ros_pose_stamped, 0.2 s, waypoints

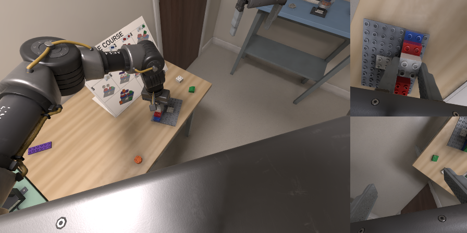R 508 -378 392, 0 0 -100, 0 100 0, 110. L 500 -44 71, 0 0 -100, 50 87 0, 30. Camera 112 -18 686, 46 -13 -88, -27 -96 0
right_pose: {position: {x: 0.5081, y: -0.3779, z: 0.3923}, orientation: {x: 0.000, y: -1.000, z: 0.000, w: 0.000}}
right_gripper: {position: 0.1100}
left_pose: {position: {x: 0.5000, y: -0.0440, z: 0.0712}, orientation: {x: -0.258, y: -0.966, z: 0.002, w: 0.000}}
left_gripper: {position: 0.0303}

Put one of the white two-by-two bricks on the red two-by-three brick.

right_pose: {position: {x: 0.5082, y: -0.3782, z: 0.3921}, orientation: {x: 0.000, y: -1.000, z: 0.000, w: 0.000}}
left_pose: {position: {x: 0.5002, y: -0.0439, z: 0.0700}, orientation: {x: -0.258, y: -0.966, z: 0.001, w: 0.000}}
left_gripper: {position: 0.0000}
